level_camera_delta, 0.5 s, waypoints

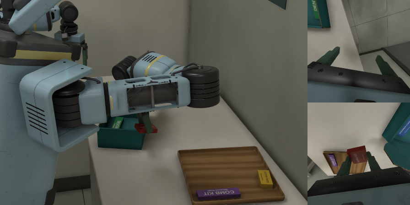R -20 764 1401, 27 96 10, -40 2 92, 46. L -329 727 1869, -1 100 0, -96 -1 27, 110. Base. Camera 937, 0 44 90, 100 -1 0

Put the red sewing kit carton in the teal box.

R408497586491528490497 L500500501 B500500500
